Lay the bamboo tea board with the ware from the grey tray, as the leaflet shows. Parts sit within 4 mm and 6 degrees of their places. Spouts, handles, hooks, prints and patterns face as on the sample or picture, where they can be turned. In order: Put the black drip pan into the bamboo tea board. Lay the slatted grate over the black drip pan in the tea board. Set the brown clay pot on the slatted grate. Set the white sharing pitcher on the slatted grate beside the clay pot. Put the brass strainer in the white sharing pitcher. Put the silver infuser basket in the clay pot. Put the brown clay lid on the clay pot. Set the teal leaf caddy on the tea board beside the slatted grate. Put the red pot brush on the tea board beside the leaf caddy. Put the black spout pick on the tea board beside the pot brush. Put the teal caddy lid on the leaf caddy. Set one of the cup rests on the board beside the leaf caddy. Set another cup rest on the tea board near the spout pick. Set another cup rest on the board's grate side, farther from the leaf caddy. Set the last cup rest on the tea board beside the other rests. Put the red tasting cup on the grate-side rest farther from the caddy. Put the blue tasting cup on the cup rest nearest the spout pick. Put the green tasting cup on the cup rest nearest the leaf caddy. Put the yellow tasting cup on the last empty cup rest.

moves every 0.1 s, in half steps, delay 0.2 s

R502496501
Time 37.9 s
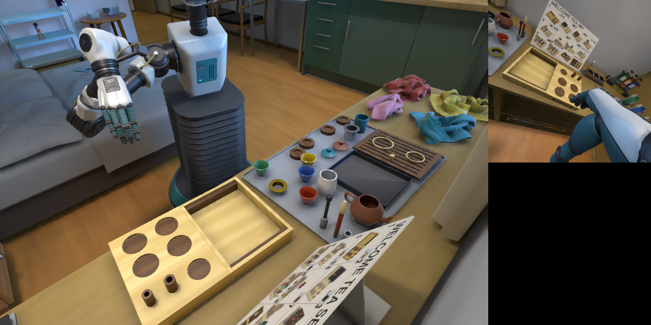C539 R416598413500600500543500410096t515488623i521606624m504606625r487607622l472604602e360613454

hold
Ri501500500r500489501l500498501
R501496504i502500500m501500500r500458494l502476507
Ri502500500m502500500r502437467l506446496
Rm502500500r503449447l507439468
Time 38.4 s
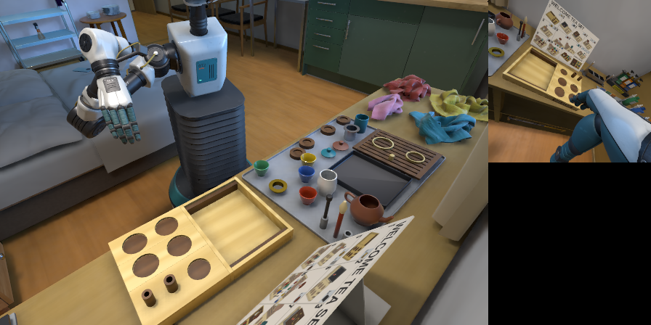C539 R416598412500600500543500410096t515488623i521606624m504606625r487604622l472604603e361614454

Rr502476456l505461455
R502496501r501496479l501489465
Rl500501483
Rr500500498
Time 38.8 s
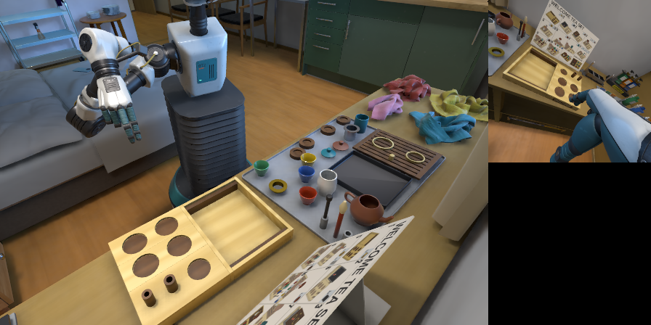C539 R416598413500600500543500410096t515488623i523606624m506606625r490539572l479538570e360613454

Rr500501496l501500497
R502498501
Rr500500498e488492516
Rr500500499e481484524
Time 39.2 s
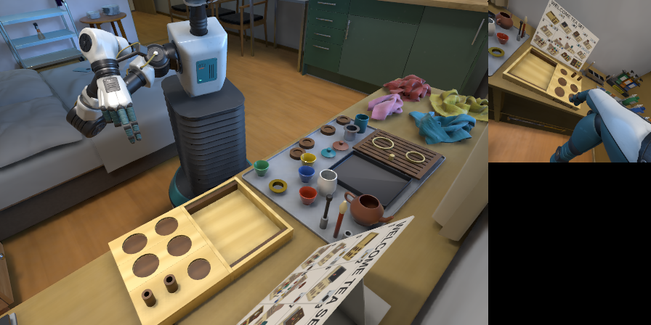C539 R416598413500600500543500410096t515488623i523606624m506606625r490540568l479539560e360613454

Re480478528
Re483484529
R502500501e485482531
R502500501e488482532
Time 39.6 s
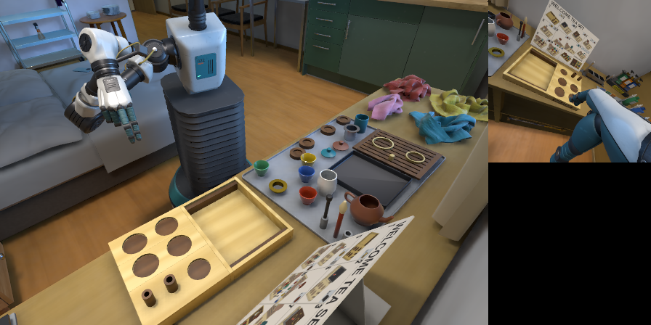C539 R416598413500600500543500410096t515488623i523606624m506606625r490540566l479539560e358611457

Re492482533
Re496484532
Re502488531
Re506492530
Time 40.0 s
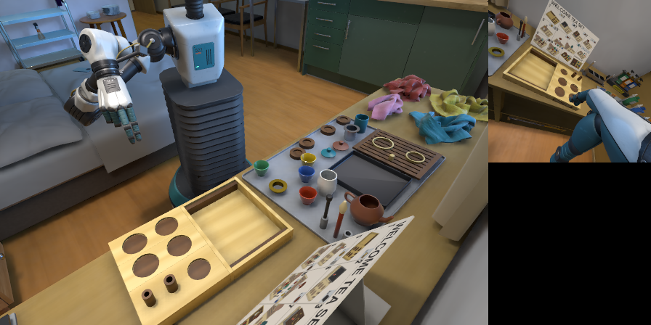C539 R416598412500600500543500410096t515488623i523606624m506606625r490540566l479539560e356607463

Re510492529
Re510492530
Re512492530
R503496503e514492529
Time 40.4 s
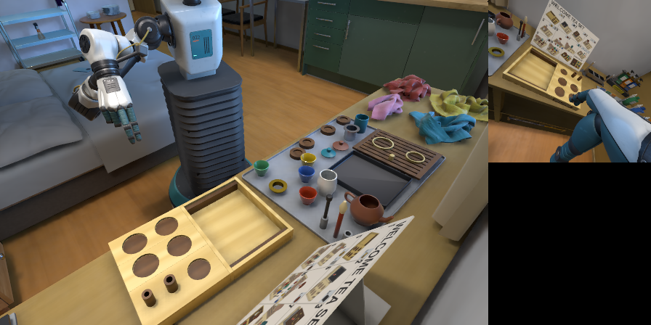C539 R416598412500600500543500410096t515488623i523606624m506606625r490540566l479539560e358605469

Re516492529
R502496501e516490529
R501496502e512488528
Re508488523
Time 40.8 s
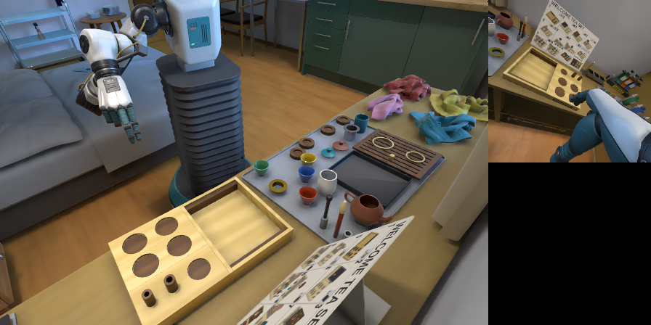C539 R416598413501600500543500410096t515488623i523606624m506606625r490540566l479539560e362604474

R502496501e505490517
R502494501e503492512
Re500492508
hold
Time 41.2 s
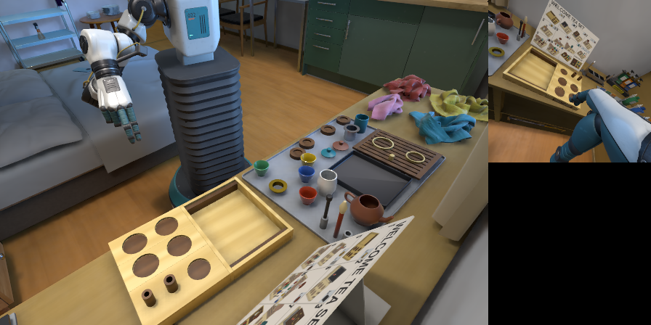C539 R416598413500600500543500410096t515488623i523606624m506606625r490540566l479539560e365603479

hold
hold
hold
R517504487498502499500t500502501i500497501m500498500
R536518472495504497500t500512501i500485501m500488500
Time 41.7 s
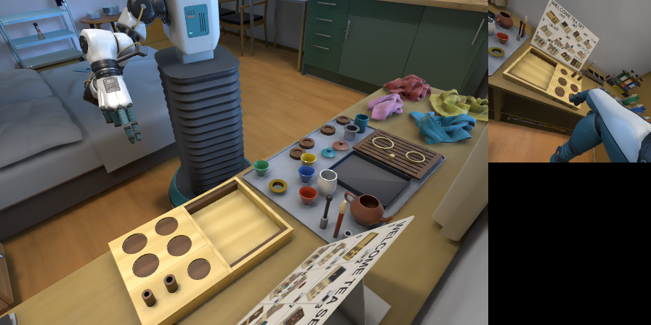C539 R416598413500600500543500410096t515488623i523606624m506606625r490540566l479539560e365602480

R561532455493504498500t500511501
R573538446491506498500t500513501i501489500m500488500
R579544440491506498500t500512500i501490500m500488500
R577546438491506498500t500512500i500489500m500488500
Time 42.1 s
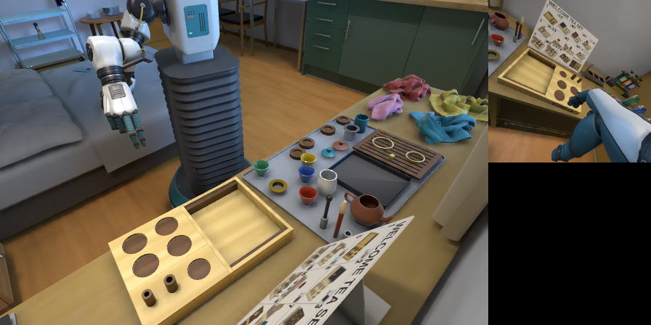C539 R422602407502600498541497409082t515497624i523592626m506597625r490540566l479539560e383610479

R577546438489506497500t500511500i500489500m500488500
R577546438489506497500t500511500i500488500m500488500
R578546436489508497500t500510500i500488500m500488500
R578546436489508497500t500509500i500487500m500488500
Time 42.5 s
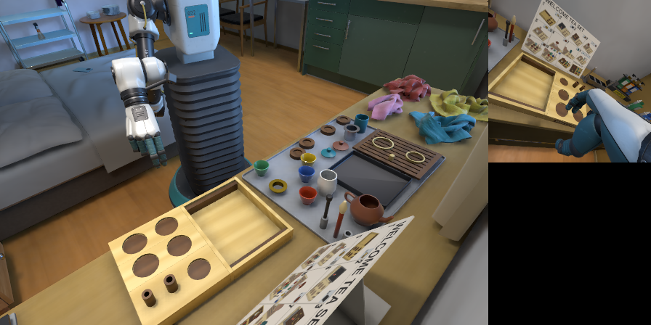C539 R438612394504600493537492407055t515511625i524580626m506583625r490540566l479539560e409614480

R579546438489508497500t500509500i500488500m500488500
R578544436489506497500t500510500i500494500m500489500
R575542439489506497500t500511500i500495500m500494500
R572542442489506497500t500503499i500496499m500498499
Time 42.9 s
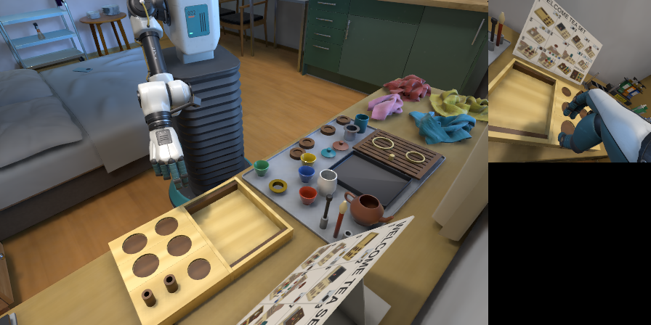C539 R453622381505599486532485406029t515522625i524565626m506567626r490540566l479539560e424611479

R556534454489506499500t501513496i499491497m500493497r500501498l500500498
R541522467t500505499i499497499m500497499r500500499l500500499
R520508482t501513496i499495498m500494498r500500498l500500498
R507500496498502499500t502517494i499494498m500493497r500500497l501500497
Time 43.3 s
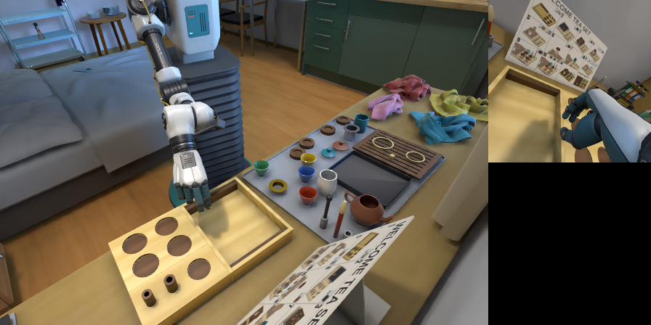C539 R467631369506598480529479406012t515532624i524558625m506560624r490540566l479539559e434604476

R501496502t499495502i501504502m500503502r500500501l500500501
Ri501506502m500506503
Rr500500502l500500502
Rr500500501l500500501
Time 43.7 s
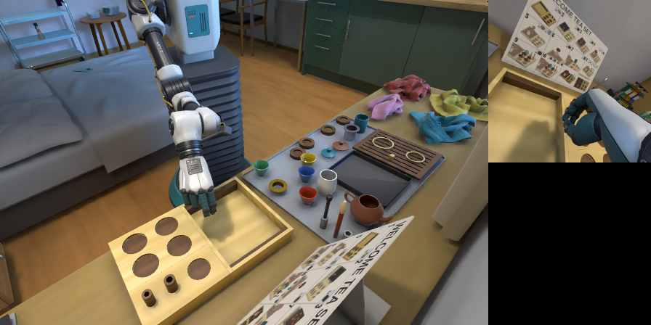C539 R470633366506597478527478406000t516544621i523555624m506554623r490540563l479539557e435602474

Ri500501500
R501492502
hold
hold
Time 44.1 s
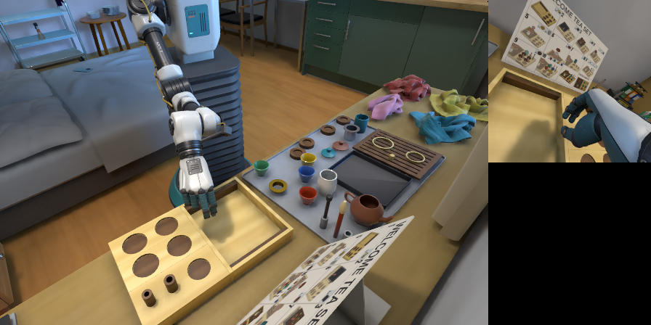C539 R470633366506597478527477406011t515534624i524560625m506560625r490540566l479539559e435602474

R501496504
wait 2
B499502503
B497510513
B493521529
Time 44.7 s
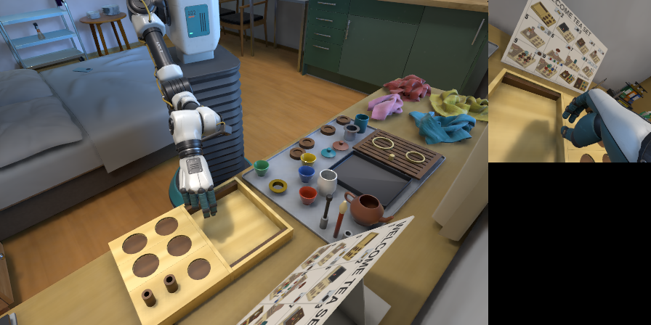C539 R470632366506597478527477406012t515533624i524560625m506560625r490540566l478539560e435602474

B489531544
B486540557
B483546565
B481550570
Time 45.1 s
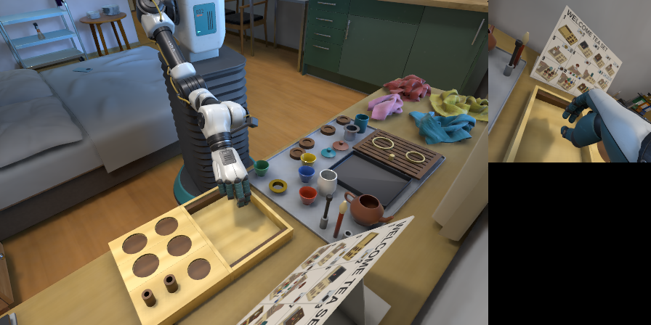C539 R496632377508597479536478410012t515533624i524560625m506560625r490540566l478539560e448602480

B481549570
B483546566
B485540558
B488533546
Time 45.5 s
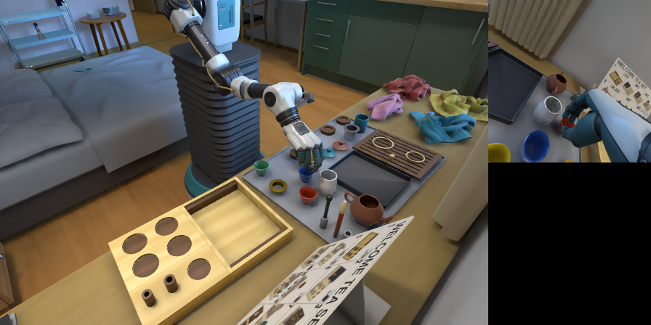C539 R547632410512597481554478419012t515533624i524560625m506560625r490540566l478539560e477602499

B492523532
B497511516
hold
hold
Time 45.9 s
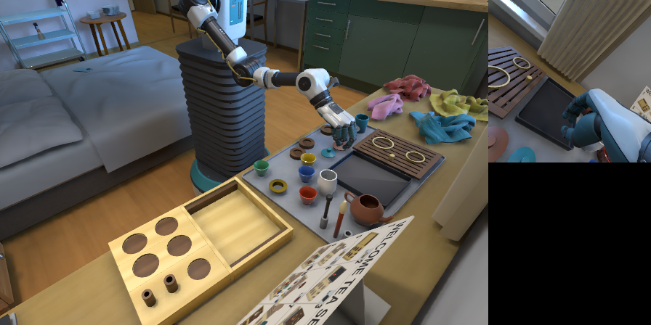C539 R573632434514597482564477426012t515533624i524560625m506560625r490540566l478539560e495602516

hold
hold
hold
hold
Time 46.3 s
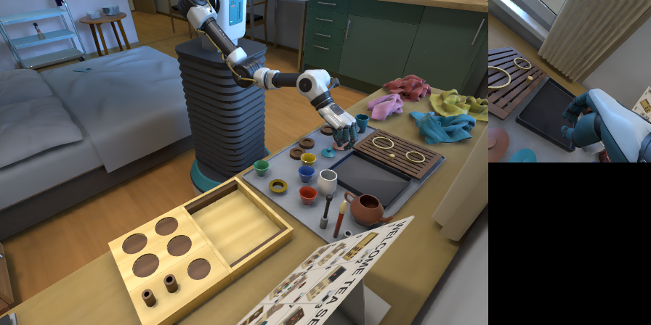C539 R573632432515597483564478426012t515533624i524560625m506560625r490540566l478539560e496602516

hold
hold
hold
hold
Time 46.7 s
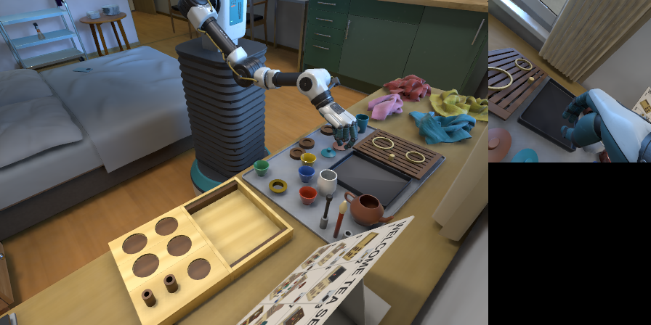C539 R573632433515597483564477426012t515533624i524560625m506560625r490540566l478539560e496602517

R501512502
R501532502
R501552502
R500558500
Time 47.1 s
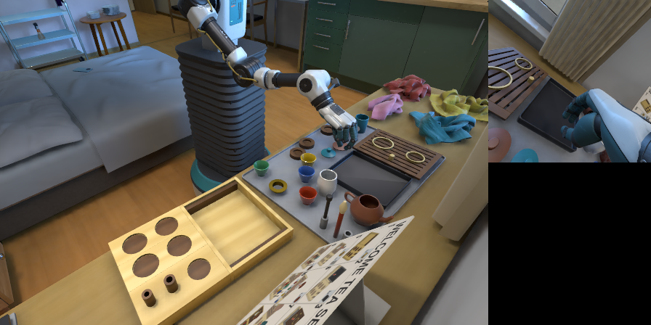C539 R573634433514597483564478426012t515533624i524560625m506560625r490540566l478539560e496602517

R501552502
R499538502
R499530502
R499528502
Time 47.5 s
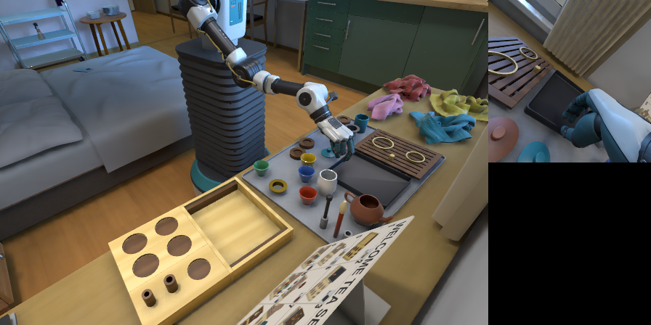C539 R573646433514597483564478426012t515533624i524560625m506560625r490540566l478539560e496603517

R501524502
R501516502
R499506502
hold
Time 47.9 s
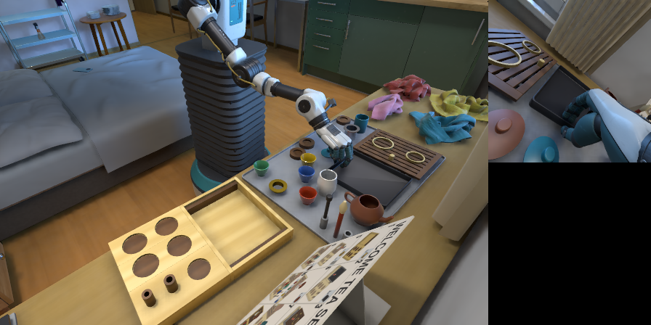C539 R573651433515597483564477426012t515533624i524560625m506560625r490540566l478539560e496603516

R499504502
hold
hold
R498508501t501498501
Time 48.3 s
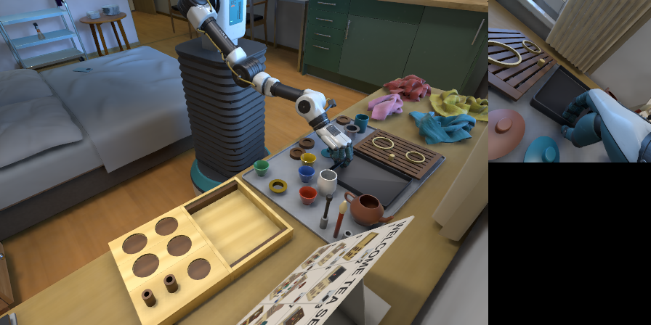C539 R573652433515597483564477426011t515534624i524560625m506560625r490540566l478539560e496602516

R500512500
hold
R499514502t500497501
hold
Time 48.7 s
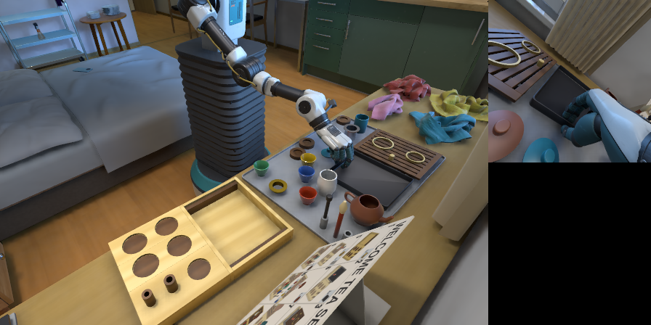C539 R574652432515597482564477427010t515535624i524560625m506560625r490540566l478539560e496602515

hold
Rt500504500i500495500m500495500
hold
Rt500504500i500495500m500494500
Rt500497501i500495500m500494500
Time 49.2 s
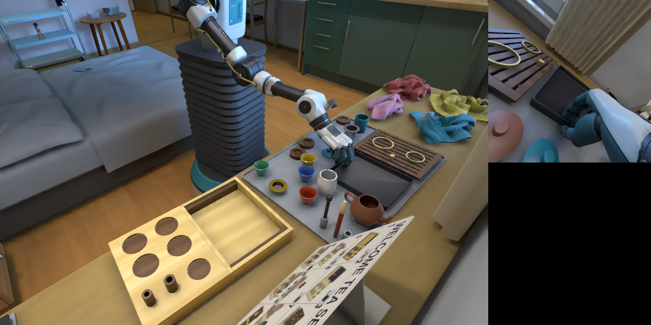C539 R574652432515597483564477427009t515535624i524559625m506559626r490540566l478539560e497601515

Rt500497500i500495500
R495512505502500501500t500503499i499499499m500498498
Rt501510497i499497498m500496497r500501498l501500498
Rt502517494i498495497m499494496r500500497
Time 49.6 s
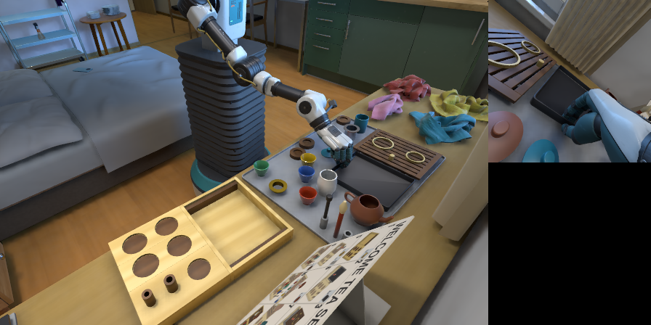C539 R574652432515597482564476427001t515537624i524553626m506554626r490540566l478539560e497601515

R495508505i498493497m499493497l501500497
R497492505r500500497l501500497
R497468503m500493497r500500497
R499430502r500500497l500500498
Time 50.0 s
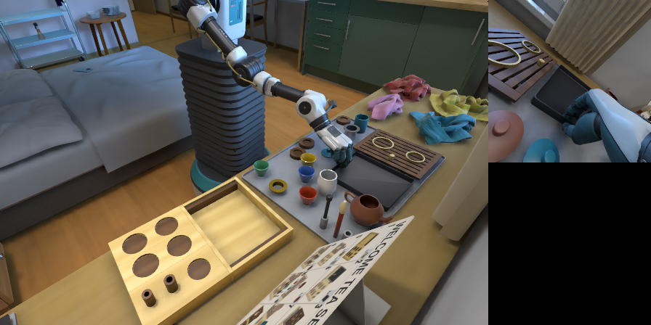C539 R574652432515597483564477427000t515540623i523553625m506554624r490540564l479539557e496601515

R499396502r500500497l500500498
R495380505
R489378505t501513495i499492497r500501497l500501498
R465390507
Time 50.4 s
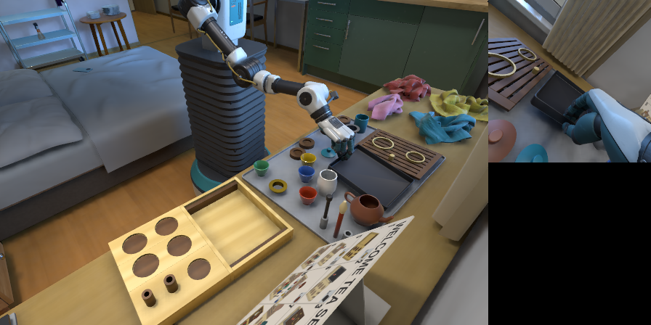C539 R573641432515598483564478426000t515540623i523554625m506554625r490540560l479539554e496602516

R436404509
R410428511498502499500m499491495r499501499l500501499
R395444509
R384464508
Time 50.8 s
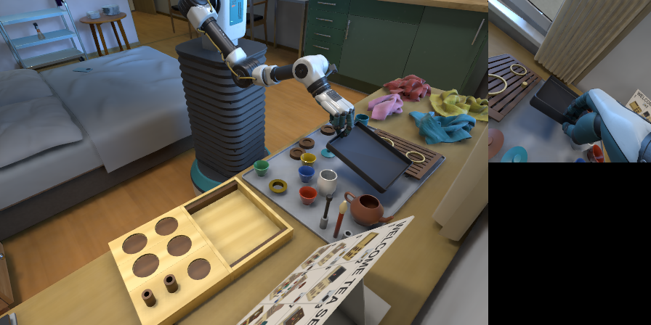C539 R567619433515598483564478426000t515541623i524554625m506555625r491541558l479540552e494603515

R380474501500502500500r500501499l500501499
R380486492
R380494486498502499500
R381500480498502499500
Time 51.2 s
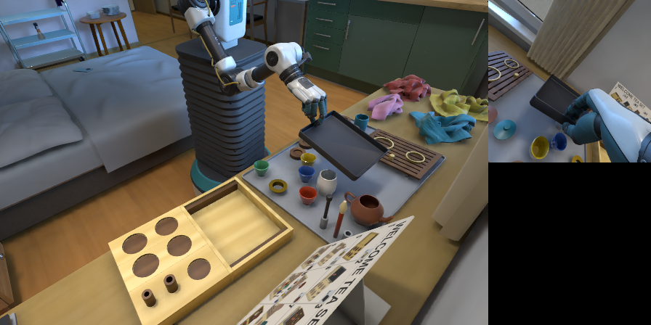C539 R545611434516597482563476426000t515541623i524554625m506554625r490542557l478541552e479612513

R383504473
R387506464499502498500
R390510459498504499500
R395514453
